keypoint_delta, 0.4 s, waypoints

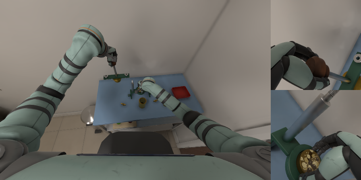R 43 601 423, 0 100 1, -25 -1 97, 47, tips 13 7 105, 20 67 105, 6 66 106. L -122 318 400, -6 99 10, -24 9 -97, 28, tips 13 -18 105, 20 -59 105, 5 -58 105. Base. Camera 684, 0 82 57, 100 0 0

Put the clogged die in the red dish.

R501486498495499516504500482t500511499i499493499m500495499 L500497499504499516497502487t501489498i499506498m500504498 B500500500
